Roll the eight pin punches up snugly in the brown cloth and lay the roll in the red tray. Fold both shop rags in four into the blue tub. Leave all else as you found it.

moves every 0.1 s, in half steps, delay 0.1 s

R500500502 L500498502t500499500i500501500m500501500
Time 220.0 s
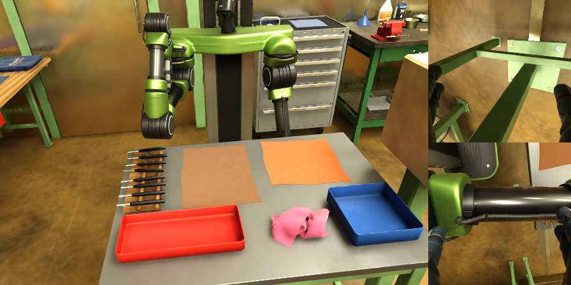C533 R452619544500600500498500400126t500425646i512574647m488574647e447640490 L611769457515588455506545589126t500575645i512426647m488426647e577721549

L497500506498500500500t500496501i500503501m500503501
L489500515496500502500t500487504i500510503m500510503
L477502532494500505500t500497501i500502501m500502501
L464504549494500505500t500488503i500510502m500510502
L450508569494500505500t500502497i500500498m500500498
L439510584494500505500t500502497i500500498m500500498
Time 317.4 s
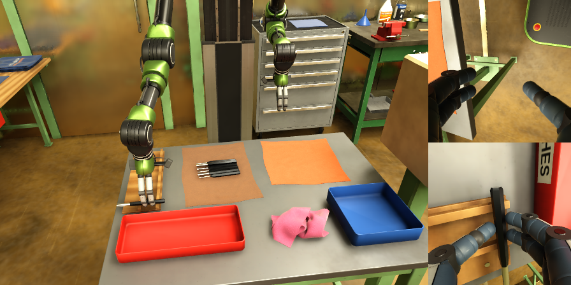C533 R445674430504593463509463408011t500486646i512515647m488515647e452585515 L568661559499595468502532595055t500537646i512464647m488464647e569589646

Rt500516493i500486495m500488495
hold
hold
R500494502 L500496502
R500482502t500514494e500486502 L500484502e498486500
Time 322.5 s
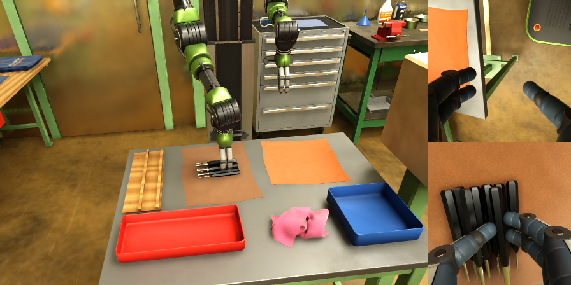C533 R505674473501599488514488402008t500488645i512513647m488514646e478577533 L568640559499595468502532595055t500537646i512464647m488464647e570568646

hold
hold
Rt500513494m500487494
hold
hold
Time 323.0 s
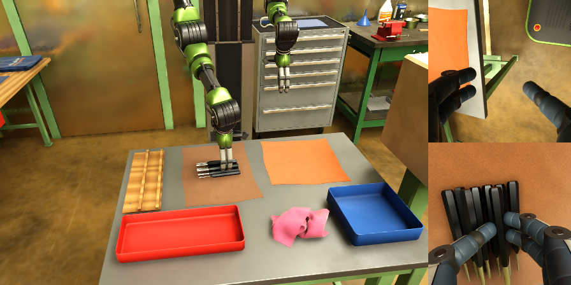C533 R505674473501599489514489402008t500488645i512513647m488513646e479576532 L568640559499595468502532595055t500537646i512464647m488464647e570568646

R498500502
R498502502t500510496i500490496m500491496
Rt500503499i500497499m500497499
Rt500499500i500501500m500501500
Rt500498500i500502500m500502500
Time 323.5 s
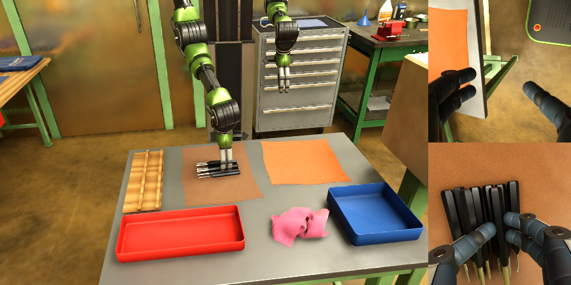C533 R505675473501599489514489402009t500487645i512513647m488513646e479576532 L568640559499595468502532595055t500537646i512464647m488464647e570568646

Ri500502500m500502500
hold
Rm500499500
Rm500499500
hold
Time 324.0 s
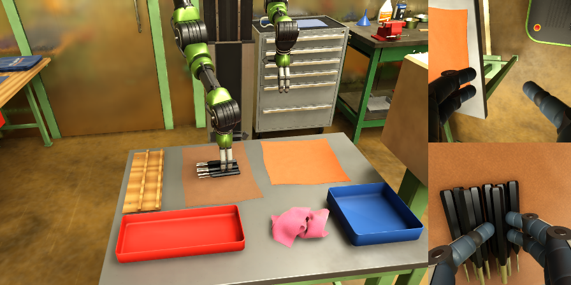C533 R505675473501599489514489402013t500485645i512515647m488515646e479576532 L568640559499595468502532595055t500537646i512464647m488464647e570568646

hold
hold
hold
Rt500500499
hold
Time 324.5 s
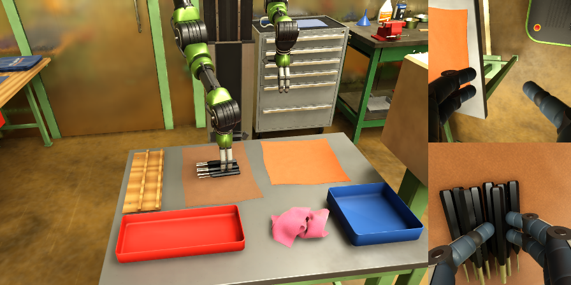C533 R505675473501599489514489402013t500485645i512515647m488514646e479576532 L568640559499595468502532595055t500537646i512464647m488464647e570568646

hold
R500492502496500500500
R500484502492500499500t500500501
R498474502490500499500
R496464504488500497500t500499501m500501500
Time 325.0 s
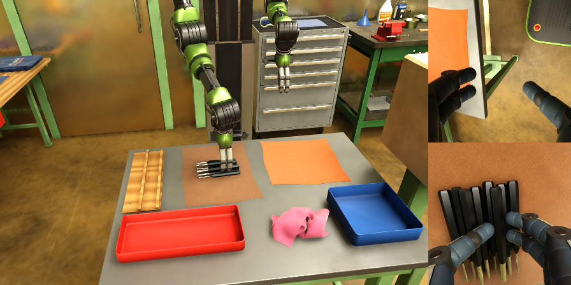C533 R505674473501599487514487402013t500485644i512515647m488514646e478577534 L568640559499595468502532595055t500537646i512464647m488464647e570568646

R493458509488500499500
R491456513486500497500t500499500
R489460513486500497500t500499500
R489464515486500497500
R491476511490500499500m500501501
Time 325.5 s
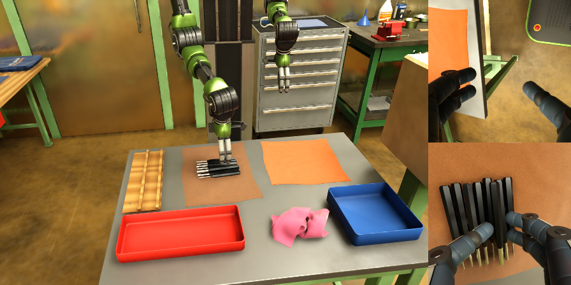C533 R504666474503598479514478403014t500484645i512515647m488515646e474584545 L568640559499595468502532595055t500537646i512464647m488464647e569568646

R495486508
hold
R500498502498500500500
hold
hold
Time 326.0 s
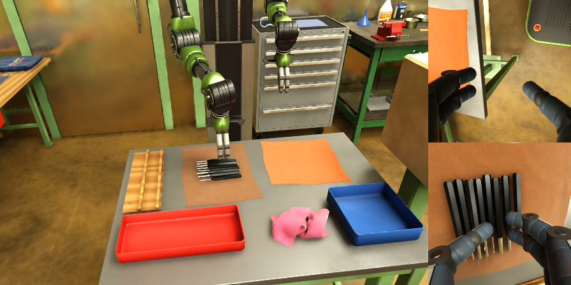C533 R503663475503597474514474404015t500483645i512515647m488516647e472587550 L568640559499595468502532595055t500537646i512464647m488464647e570568646

hold
hold
hold
R498496498498496498500t500492500i500509500m500508500 L497498494498506500500t500495500i500506500m500506500
R497490494495490494500t500490500i500511500m500510500 L495496484496512502500
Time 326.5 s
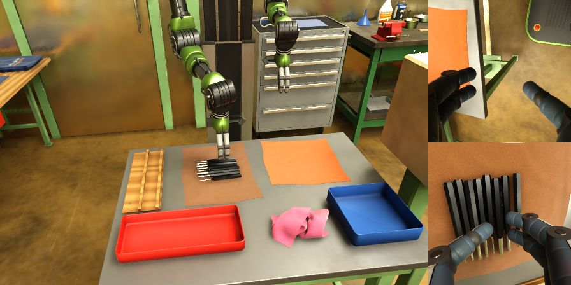C533 R503663475503596474514474404015t500483645i512515647m488516647e472587551 L568640559499595468502532595055t500537646i512464647m488464647e570568646

R499484488491480491500t500491500i500509500 L490492473492522503500t500495500i500506500m500506500
R499480486489472487500 L485490465490530505500t500495500i500506499m500506499
R499476484486466483500 L480488458488540505500t500499499i500502499m500502499
R497470484484462483500 L480486452486544505500t500491498i500508498m500508498
R495466486482458483500 L478484450486548503500t500497500i500501500m500501500
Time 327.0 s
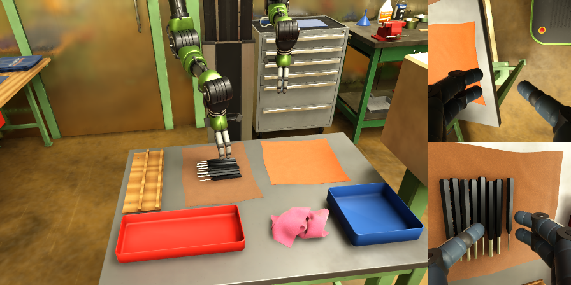C533 R503661473513594470524468409036t500473645i512526647m488526647e470588553 L566639554492593464516537592040t500530645i512473647m488473647e570571643

R495464488481456484500 L478482452486548503500t500492498i500506499m500506499
R495464492481456486500 L476482454488550501500t500502501i500498501m500498501
R494462495481456488500 L476482456488550501500
R494462501481454490500 L474482458488550501500
R492460503481454492500 L475482462488550499500i500499500m500499500
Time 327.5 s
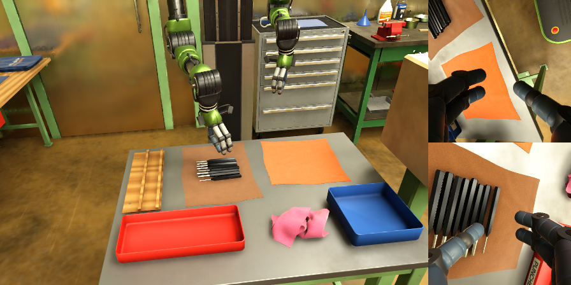C533 R503654470533588466545453424036t500473645i512526647m488526647e466590558 L561636543477589461544545578034t500526645i512475646m488475646e573575638

R491462507481454494500 L475480464488548499500
R491460509481454494500 L475480466490548497500
R489462515482454496500 L477480468490550497500
R489462517482452498500 L477482470492550497500
R488462519482452500500 L477482472492550495500
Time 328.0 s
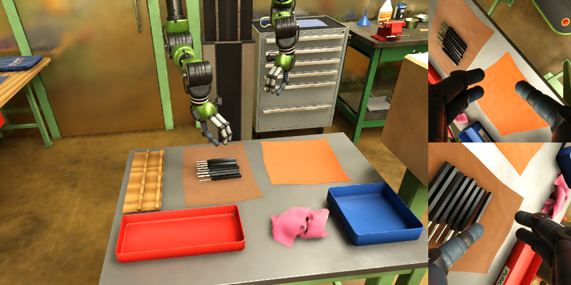C533 R502646471548582468563442448036t500473645i512526647m488526647e464591563 L556632536465587464567549555036t500527645i512474647m488474647e575579632

R488462521482452502500 L478480474492550495500
R488462523482452502500 L480480476492548495500
R488464527482452504500 L480480478491548493500
R486464529482452506500 L480482478491548493500
R489466531485454507500 L480482480493548491500
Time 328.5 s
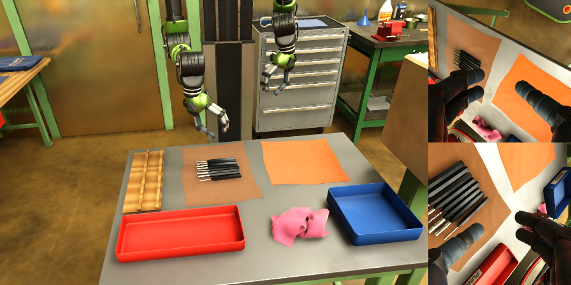C533 R500639475557578476576438479036t500473645i512526647m488526647e462593568 L552628530457586473583549527036t500527645i512474646m488474646e577583625

R491468535485454507500 L480482482493548491500
R495468535485452507500 L481482486493546491500
R499470538485452509500 L481482486493546491500
R503472540487452509500 L481482488493544491500
R505472540487452511500 L481482490493544491500
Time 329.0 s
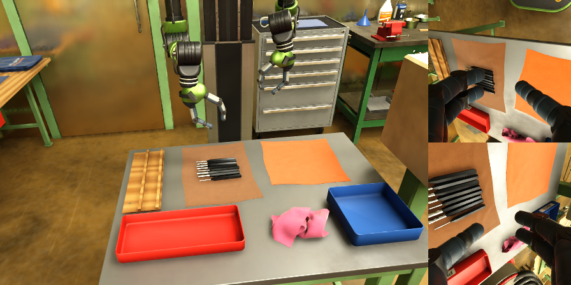C533 R498632481559579487580442511036t500473645i512526647m488526647e460593573 L548625527456588483590544496036t500527645i512474646m488474646e578586619

R506474542487452511500 L481482490495544488500
R506474542487452513500 L481484492495544488500
R506474542487452513500 L479482492495544488500
R506474542487452513500 L479484492495542488500
R503476540487454513500 L479482492493542489500
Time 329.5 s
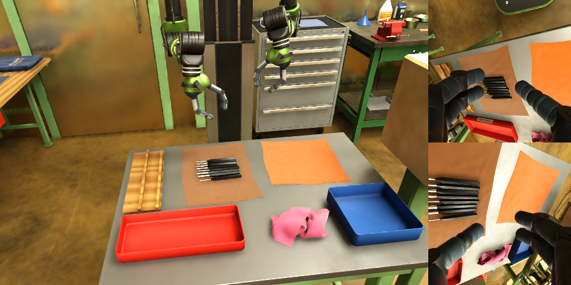C533 R499627489555584499576451542036t500473645i512526647m488526647e460594578 L544622524459591493587537467036t500527645i512474646m488474646e579588612

R503474540487454513500 L479482494493542489500
R503474540487454515500 L479482494493542489500
R501474540487452515500 L479482494495542486500
R501476540487452515500 L479482494495542486500
R499476538487454515500 L481482494495542486500
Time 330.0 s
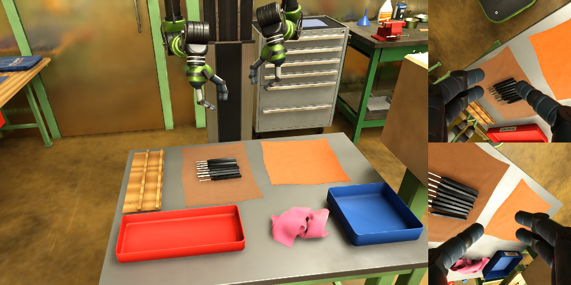C533 R500622497545589507562463569036t500473645i512526647m488526647e458594582 L540618523466594501576528441036t500527645i512474646m488474646e580590607

R499474536487454517500 L481482494493540487500
R497474534487454517500 L481480494493540487500
R497472534485454517500 L480480496493540485500
R495472533485456517500 L479478494493540485500
R495472533486456519500 L479478494493540485500
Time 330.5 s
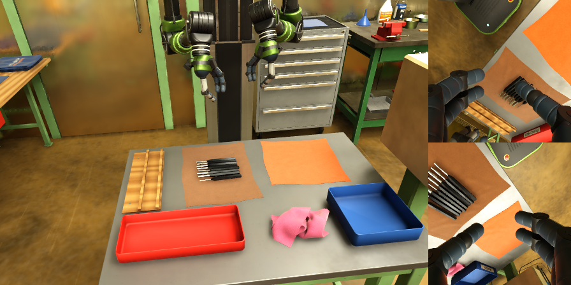C533 R499618504531594512540476588036t500473645i512526647m488526647e457594586 L537615521476597505559518421036t500527645i512474646m488474646e580591601

R493472531486456519500 L479478494493540485500
R492470529486454519500 L479478494493540485500
R492470527486456519500 L479478494492538483500
R492468525486456519500 L477476494491538485500
R492468523486460519500 L477476494491536485500
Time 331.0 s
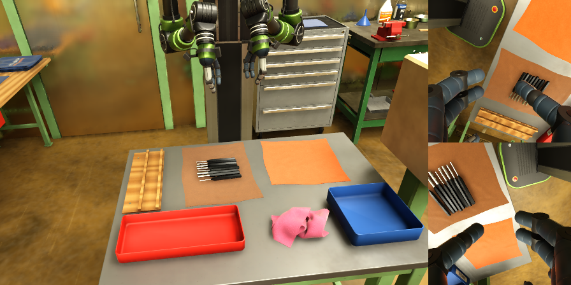C533 R498612510515598509513489599036t500473645i512526647m488526647e455594590 L533611520489599505536509407036t500527645i512474646m488474646e579592595

R494470521486462519500 L482478496493532487500
R493474517487470515500 L484482497493526489500
R495480512491476511500 L488486497495520490500
R497488508495486506500 L492490499
R501494506 L496494500498508496500
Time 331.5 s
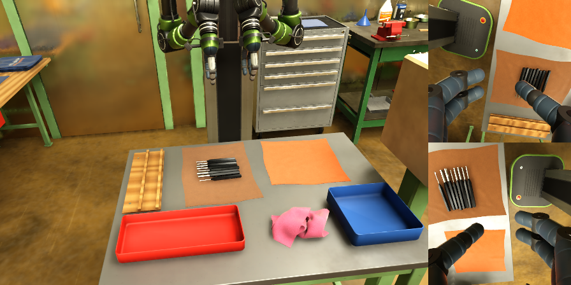C533 R496607513502600502490499599036t500473645i512526647m488526647e452593592 L530607518499600501517501401036t500527645i512474646m488474646e577593591

hold
hold
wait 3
L500500504
hold
hold
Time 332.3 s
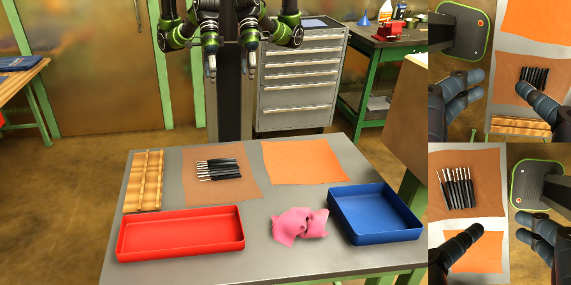C533 R496606513500600501487499599036t500473645i512526647m488526647e452593593 L529606518500600500513500401036t500527645i512474646m488474646e577593591

L500498504
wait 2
B501496500
B505484500
B511469500
B515458500
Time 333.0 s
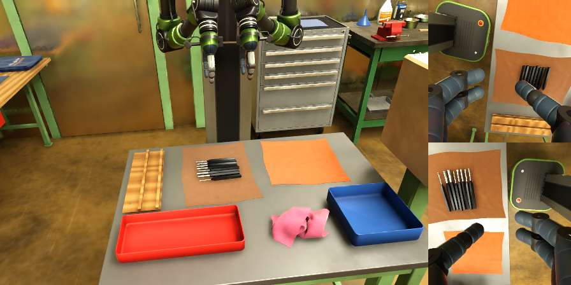C533 R494606513500600501487499599036t500473645i512526647m488526647e450593592 L527606518500600500513500401036t500527645i512474646m488474646e575593590

B515455500
B513460500
B509473500
hold
hold
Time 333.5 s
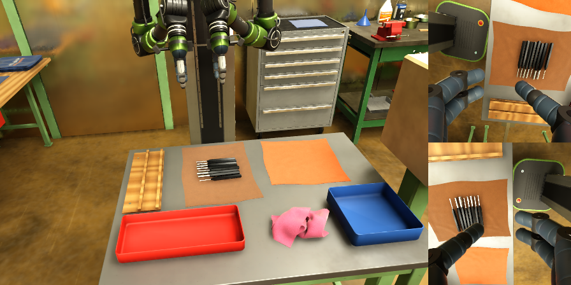C533 R470607505501600501487499599036t500473645i512526647m488526647e430593586 L503606510502600500513500401036t500527645i512474646m488474646e555593584

hold
hold
hold
hold
hold
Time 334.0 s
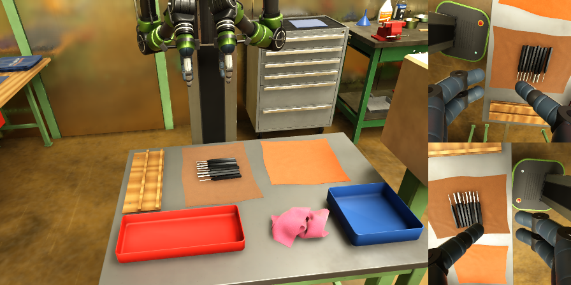C533 R475606507500600501487499599036t500473645i512526647m488526647e430593586 L508606512500600500513500401036t500527645i512474646m488474646e555593584

L496500500
hold
hold
hold
hold
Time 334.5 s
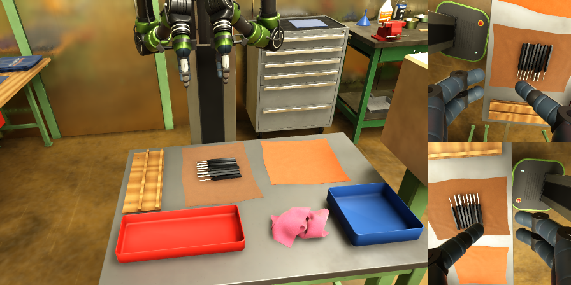C533 R474606506500600501487499599036t500473645i512526647m488526647e430593586 L507606511500600500513500401036t500527645i512474646m488474646e555593584

hold
hold
R498502502 L498502502
R500510502e500512500 L500510502e500512500
R502522504e500524500 L502522504e500524500
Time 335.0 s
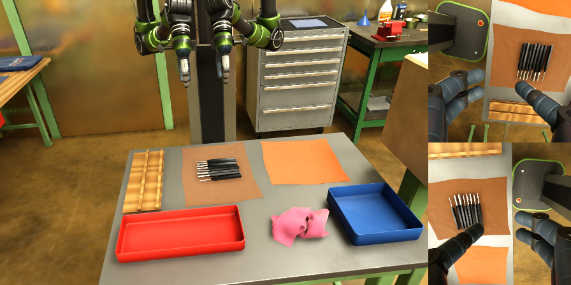C533 R473606506500600501487499599036t500473645i512526647m488526647e430593586 L507606511501600500513500401036t500527645i512474646m488474646e555593584

R502536504e500538500 L502536504e500538500
R500548502e500548500 L500548502e500548500
R498560502e498554504 L500560502e502554504
R498568502e497556506 L498568502e505556506
R500566502e496556504 L500566502e504556504
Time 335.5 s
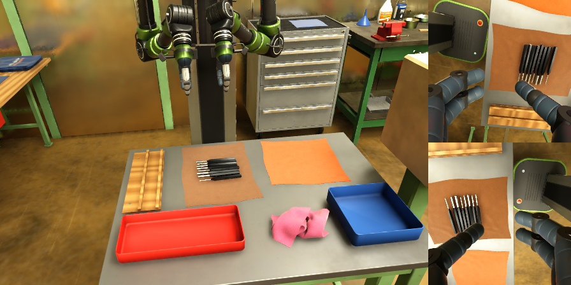C533 R473615506500600501487499599036t500473645i512526647m488526647e429600586 L507615511500600500513500401036t500527645i512474646m488474646e555600584

R500560502e498556502 L500560502e502556502
R500556502e500556500 L500556502e500556500
R500556502e500556500 L500556502e500556500
R500554502e500556500 L500554502e500556500
R500556502e500556500 L500556502e500556500
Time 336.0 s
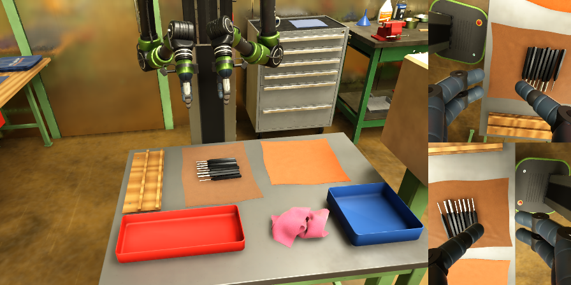C533 R473627506500600501487499599036t500473645i512526647m488526647e429611586 L507627511500600500513500401036t500527645i512474646m488474646e556611585

R500554502e500556498 L500554502e500556500
R500556502e500556500 L500556502e500556500
R500554502e500556498 L500554502e498556498
R500554502e500556500 L500554502e500556500
R500552502e502556498 L500552502e498556498
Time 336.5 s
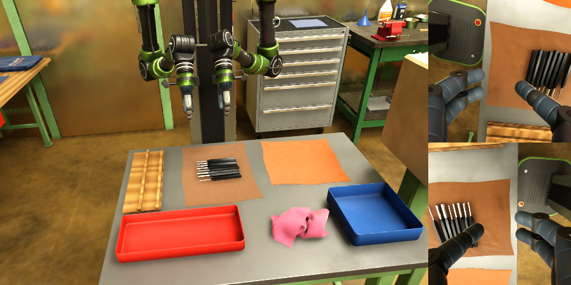C533 R473638506500600501487499599036t500473645i512526647m488526647e429623586 L507639511500600500513500401036t500527645i512474646m488474646e556622585

R500552502e502556498 L500552502e498556498
R500556502e500556500 L500556502e500556500
R500556502e500556500 L500554502e500556500
R500556502e500556500 L500556502e500556500
R500554502e500556500 L500554502e500556500
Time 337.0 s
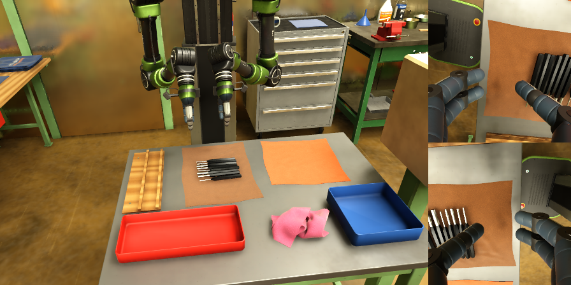C533 R473649507500600501487499599036t500473645i512526647m488526647e429634586 L507649511500600500513500401036t500527645i512474646m488474646e556633585

R500554502e500556500 L500556502e500556500
R500552502e502556498 L500554502e498556498
R500548502e504558496 L500548502e496558496
R500538500e505552494 L500536502e493554493
R500524500e503538494 L500524502e495538494
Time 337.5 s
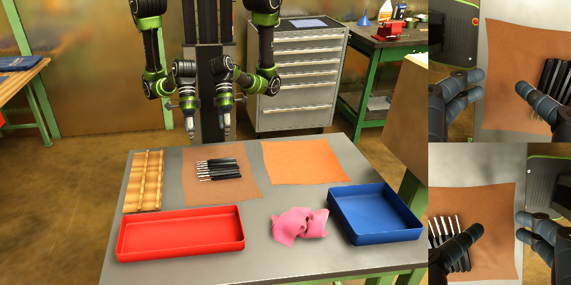C533 R474660507500600501487499599036t500473645i512526647m488526647e429645586 L507660511500600500513500401036t500527645i512474646m488474646e556645585

hold
R500504502
hold
hold
R500508502t500502499i500498499m500498499 L498508500t500498500i500501500m500501500
R502516502t500506499i500495499m500494499 L496516498t500493498i500505499m500505499
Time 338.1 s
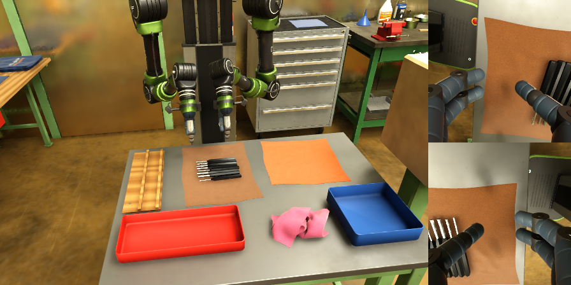C533 R474662506500600501487499599036t500473645i512526647m488526647e430650585 L507662511500600500513500401036t500527645i512474646m488474646e555649584

R504532500t500502500i500498500m500497500 L494530497t500497499i500503499m500503499
R504544500t500506499i500494499m500494499 L492542495t500501500i500500501m500500501
R506552499t500498500i500501500m500502500 L492550495t500503501i500498501m500498501
R506554499498500500500t500498500 L492554495
R506550499t500497501i500503501 L492550495
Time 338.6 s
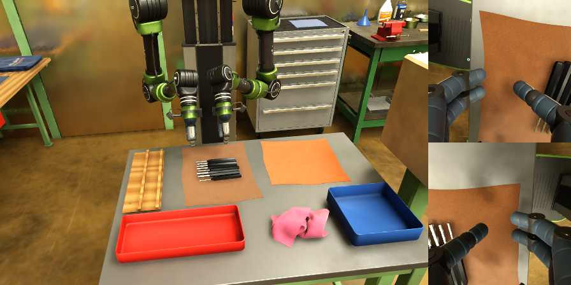C533 R474669506500600501487499599028t500477644i512522646m488522646e428649588 L506669510501600500513500401032t500525645i512476647m488476647e556649585

R504542500 L494542497
R502532500 L496532498
R500522500 L498522500
R500514502 L500514502
R500510502 L500510502
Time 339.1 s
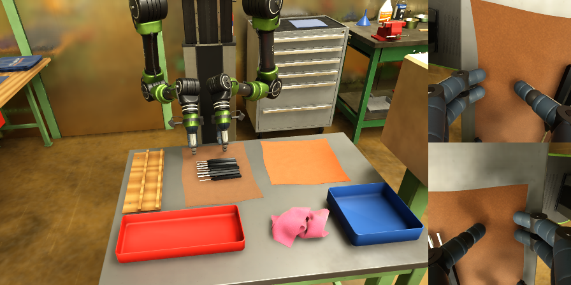C533 R475677506500600500487500599032t500475645i512524647m488524646e426649590 L504677509501600500513500401033t500526645i512475647m488475647e557649587

R500508502 L500508502
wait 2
R500504500
Ri500501500
hold
Rt500499500
hold
L500504500
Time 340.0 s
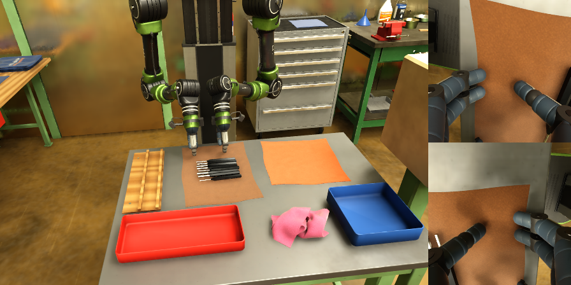C533 R475678506500600500487500599033t500475645i512524646m488524646e426649590 L504678510500600500513500401033t500526645i512476647m488476647e558649587

R500504502
Rt500504500i500497500m500497500 Lt500497499i500503499m500503499
R500504498t500514496i500490498m500490498 L502504498t500489497i500509498m500509498
R500504496t500522491i500483495m500483495 L502504496t500480493i500515495m500515495
R499504494t500524489i500481493m500481493 L501502494t500477490i500519494m500519494
Rt500516493i500485495m500485495 L501500494t500482492i500516495m500516495
R502500496t500485508i500510505m500510505 L499498494t500492498i500509498m500509498
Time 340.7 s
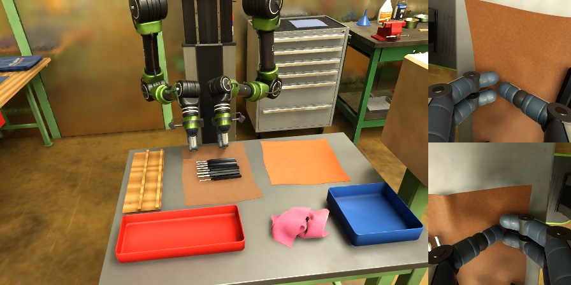C533 R475678505500600500487500599000t500498636i512507641m488507641e426649590 L505678509500600500513500401000t500504637i512493641m488493641e558649587

R502498496t500484509i500511506m500511506 L500498496t500515509i500489506m500489506
R501498494t500486507 L500498496t500515508
Rt500499501i500501501m500501501 L502500496t500511506i500492504m500492504
R500502496t500508497i500494498m500494498 L502500496
R499504494t500516493i500488495m500488495 L502502496t500498501i500503501m500503501
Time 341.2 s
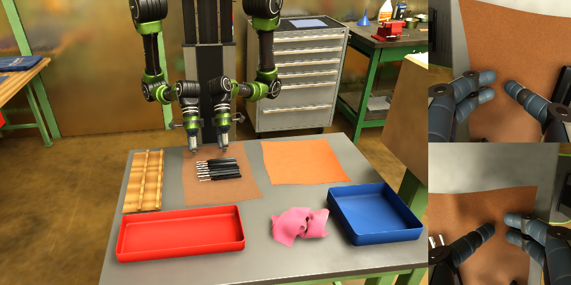C533 R475678504500600500487500599010t500486644i512513645m488513646e427649589 L505678507500600500513500401010t500514644i512487646m488487646e557649586

R499502494t500520489i500484493m500483493 L501502494t500497501
R501500494t500515492i500487495 L501504494t500497500i500504500m500504500
R501500494i500490496m500490496 L501504494t500496500i500505500m500505500
Rt500491507i500504505m500504505 L502504496t500496500
Rt500492507i500504504 Li500504501m500504501
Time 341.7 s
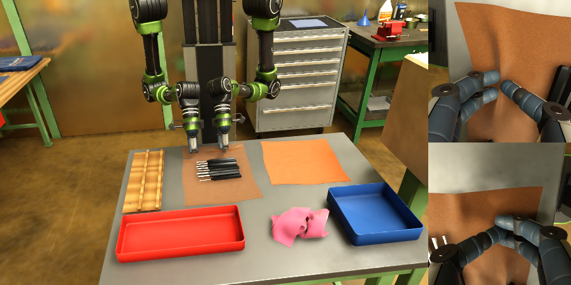C533 R475678502500600500487500599000t500498639i512504642m488504642e428649588 L505678506500600500513500401000t500509645i512493646m488493646e556649586

R500498500t500495505i500501503m500501503 Lt500497501i500504501m500504501
Rt500500502i500499502m500498502 Lt500496500i500504500m500505500
Rt500502501i500497501m500497501 L500504500t500495500i500505500m500505500
R500504500t500503501i500496501m500496501 Lt500498499i500502499m500502499
Rt500504500i500496500 Lt500489495i500509496m500510496
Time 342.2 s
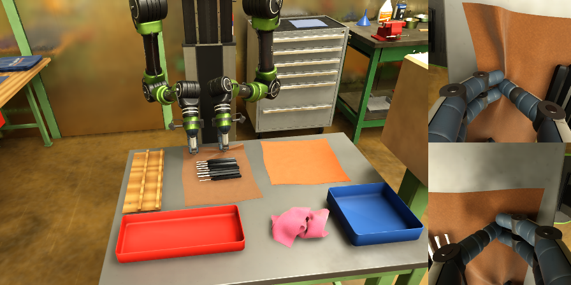C533 R475678502500600500487500599000t500494645i512504647m488503647e428649588 L505677506500600500513500401000t500507646i512496648m488496648e556649586

Ri500498499m500498499 Lt500479488i500517491m500517491
Rt500512494i500490495m500490495 Lt500473483i500522488m500522488
Rt500521488i500483491m500483491 Lm500522488
Rt500525484i500479488m500478488 Lt500476485i500519489
Lt500477486
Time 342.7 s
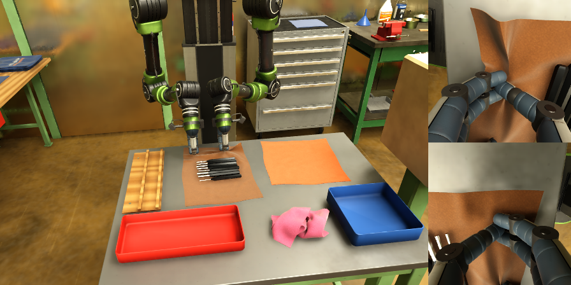C533 R475678502500600500487500599000t500497644i512501646m488501646e428649588 L505678506500600500513500401000t500503644i512499646m488499646e556649586

Rm500481489
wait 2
R500498502 L500500502
R500494502 L500496502
R500486500i500482490 L500488500
R500480500 L500482500t500478486
R500478500 L500478500
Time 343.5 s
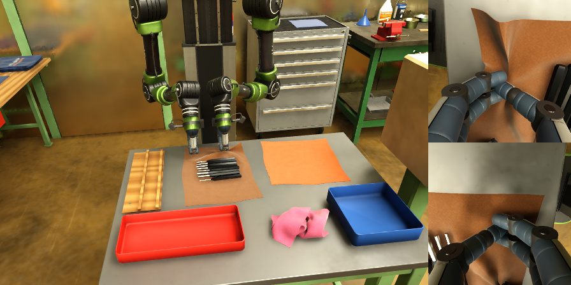C533 R475677502500600500487500599000t500499643i512500645m488499646e428649588 L505677506500600500513500401000t500502643i512500646m488500646e556649585

R500480500 L500480502
Rt500496502i500504501m500505501
hold
Rt500498501i500502500m500503500
Rt500503499i500497499m500498499
